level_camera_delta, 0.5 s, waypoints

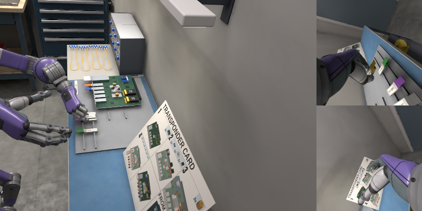R -195 401 453, 72 26 65, 57 30 -76, 96, tips 15 -12 123, 21 106 124, 4 106 125, -13 107 122. L -226 728 815, 62 77 16, -25 0 97, 4, tips 15 -34 124, 15 -62 125, 7 -44 66, -10 -41 58. Base. Camera 815, 7 61 79, 99 -11 0

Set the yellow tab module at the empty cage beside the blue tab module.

R499500500500500500500 L460500620500500500496t501487496i502513496m500500497r500500499 B500500500
